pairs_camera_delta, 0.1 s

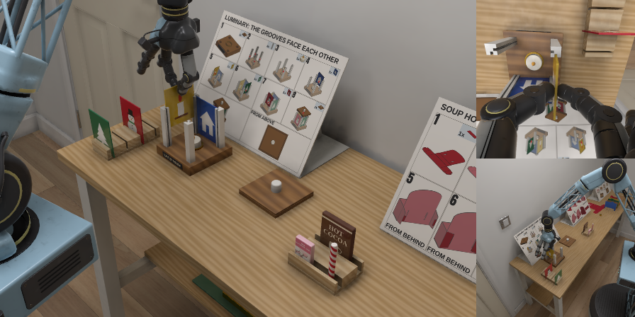R -144 -179 1488, -2 80 59, -66 -45 60, 0, tips 0 -13 176, 30 113 166, 0 10 178, -30 114 166. Camera 875, -1 -82 -57

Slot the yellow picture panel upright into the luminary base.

position x=+0 y=+26 z=+18 rotation rx=+0.1 ry=-0.4 rz=-0.3 thumb thumb_x=+0 thumb_y=+2 thumb_z=-1 index index_x=+0 index_y=+0 index_z=+0 middle middle_x=+0 middle_y=-4 middle_z=-2 ring ring_x=+0 ring_y=+0 ring_z=-1
